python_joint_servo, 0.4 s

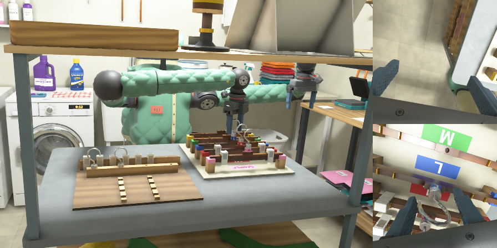R joints 104 10 -86 102 104 -93 -117, 613 204 132, 0 0 -100, -49 87 0, 57. L joints 145 88 -116 119 106 -114 34, 516 565 208, 0 0 -100, 0 -100 0, 110. Torso joints 484. Base. Camera 1830 -345 500, -93 26 -26, 26 97 5
right.servo_j([1.819, 0.178, -1.504, 1.782, 1.822, -1.620, -2.037])
right.gripper.move(0.057)
left.servo_j([2.532, 1.535, -2.023, 2.076, 1.853, -1.994, 0.592])
left.gripper.move(0.110)
torso.move(0.484)
base.move(0.000, 0.000, 0.000)

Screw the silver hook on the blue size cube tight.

right.servo_j([1.784, 0.174, -1.467, 1.780, 1.798, -1.657, -2.519])
